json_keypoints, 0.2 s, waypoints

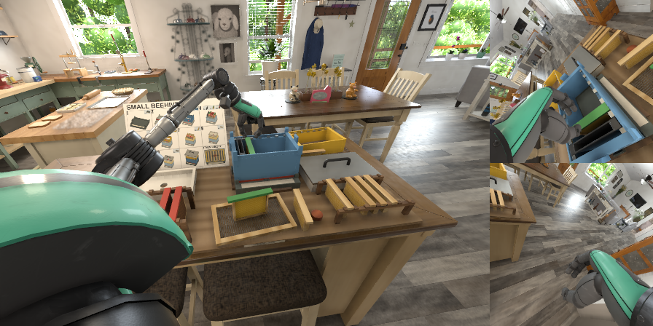R 381 -405 1271, -1 0 -100, 100 0 -1, 28, tips 15 26 124, 24 68 126, 6 68 125, -10 40 66, -21 39 60. L 553 509 1114, 10 14 -98, -79 61 0, 25, tips 16 -26 125, 24 -67 126, 7 -67 126, -10 -40 66, -21 -39 59. Base. Head 45 32. Camera 82 63 1418, 58 59 -55, 70 -71 -3
{"right": {"points": [382.3, -405.0, 1390.8, 357.6, -404.7, 1271.0, 405.4, -404.8, 1270.7], "thumb": [15.1, 25.6, 124.1], "index": [23.7, 68.3, 125.5], "middle": [6.1, 68.5, 125.2], "ring": [-9.8, 39.9, 65.9], "little": [-21.1, 38.7, 59.9]}, "left": {"points": [540.3, 492.4, 1231.9, 534.9, 523.0, 1113.7, 570.8, 495.2, 1113.6], "thumb": [15.6, -26.4, 124.6], "index": [23.7, -66.8, 125.8], "middle": [6.7, -66.9, 125.8], "ring": [-9.8, -40.0, 66.0], "little": [-21.3, -38.6, 59.2]}, "base": [0.0, 0.0, 0.000], "head": [0.777, 0.558]}

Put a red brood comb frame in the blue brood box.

{"right": {"points": [382.3, -405.1, 1390.8, 357.4, -404.7, 1271.0, 405.6, -404.8, 1270.6], "thumb": [14.4, 25.0, 124.1], "index": [23.6, 67.4, 125.4], "middle": [6.0, 67.7, 125.2], "ring": [-9.8, 39.9, 65.4], "little": [-20.8, 38.6, 59.9]}, "left": {"points": [528.3, 484.8, 1243.7, 520.7, 513.6, 1125.3, 558.0, 487.6, 1125.3], "thumb": [15.4, -26.7, 124.6], "index": [23.7, -66.7, 125.8], "middle": [6.7, -66.8, 125.8], "ring": [-9.9, -40.2, 65.3], "little": [-20.6, -38.8, 58.9]}}
